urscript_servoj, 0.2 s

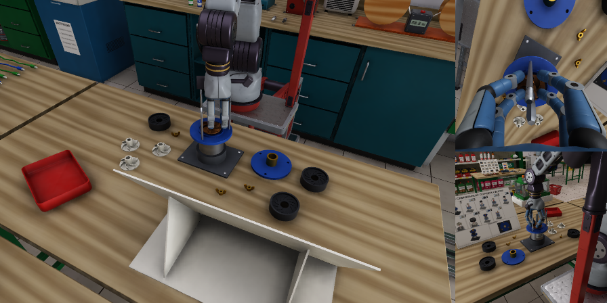R joints -12 2 130 0 48 -18, 662 74 139, 0 0 -100, 87 50 0, 19, tips 18 -18 146, 18 17 147, -18 17 147, -18 -17 147. Torso joints 329. Base. Camera 1255 375 611, -68 -30 -66, -43 90 3
servoj([-0.2067, 0.0347, 2.2652, -0.0002, 0.8417, -0.3155])
rq_move(216)
set_thumb([0.018, -0.018, 0.146])
set_index([0.018, 0.017, 0.147])
set_middle([-0.018, 0.017, 0.147])
set_ring([-0.018, -0.017, 0.147])
set_torso([0.329])
set_base([0.000, 0.000, 0.0000])

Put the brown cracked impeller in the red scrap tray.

servoj([-0.2065, 0.0354, 2.2686, -0.0003, 0.8366, -0.3153])
rq_move(233)
set_thumb([0.018, -0.014, 0.146])
set_index([0.018, 0.012, 0.147])
set_middle([-0.018, 0.012, 0.147])
set_ring([-0.018, -0.012, 0.147])
set_base([0.000, 0.000, 0.0003])
